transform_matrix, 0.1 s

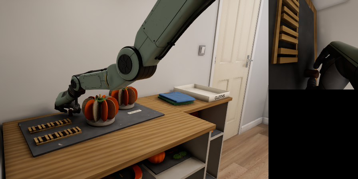R 832 94 26, 43 -43 -79, 70 71 0, 15, tips 22 32 129, 23 80 130, 8 52 89, -14 48 79. Base. Camera -109 386 386, 77 -59 -24, -60 -80 2
matrix: -0.562 0.705 0.433 0.832 0.557 0.709 -0.432 0.094 -0.611 -0.002 -0.791 0.026; gripper: 0.015; thumb: 0.022 0.032 0.129; index: 0.023 0.080 0.130; middle: 0.008 0.052 0.089; ring: -0.014 0.048 0.079
base: 0.000 0.000 0.000

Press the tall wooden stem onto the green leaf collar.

matrix: -0.562 0.705 0.433 0.831 0.557 0.710 -0.431 0.093 -0.611 -0.001 -0.792 0.025
